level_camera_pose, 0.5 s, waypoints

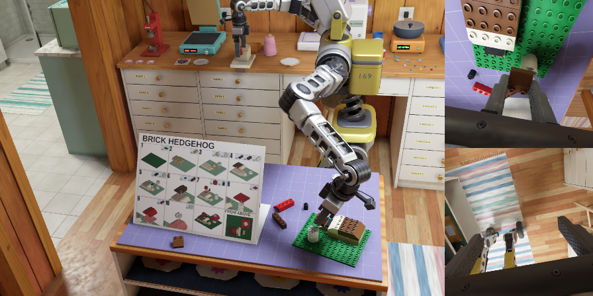R 25 790 2051, 0 100 0, 25 0 97, 110. L 219 920 1007, -34 91 23, -56 0 -83, 31. Base. Camera 1019, -4 55 84, 100 8 0
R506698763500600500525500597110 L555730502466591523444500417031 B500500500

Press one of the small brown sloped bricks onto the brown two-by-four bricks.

L575732498465591522448500415000
